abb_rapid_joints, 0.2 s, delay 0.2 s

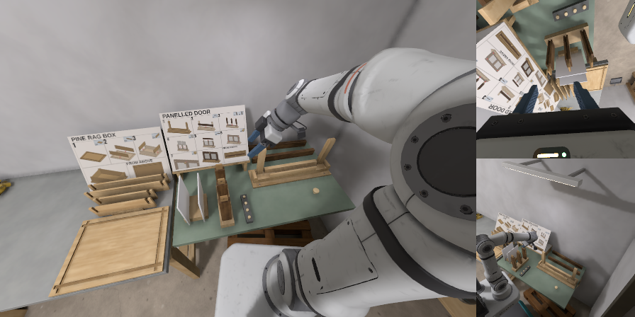R joints -1 -5 122 37 64 73, 419 130 384, 4 54 -84, -100 -1 -6, 66. Torso joints 535. Base. Camera 3 154 766, 68 4 -73, 6 -100 0
MoveAbsJ [-1.5,-4.9,122.2,37.1,64.2,72.8], vmax, fine, tool0;
g_MoveTo 65.6;
Set_torso [535.0];
Set_base [0.0,0.0,0.0];

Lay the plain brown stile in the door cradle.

MoveAbsJ [-1.9,6.9,113.2,21.9,55.6,76.6], vmax, fine, tool0;
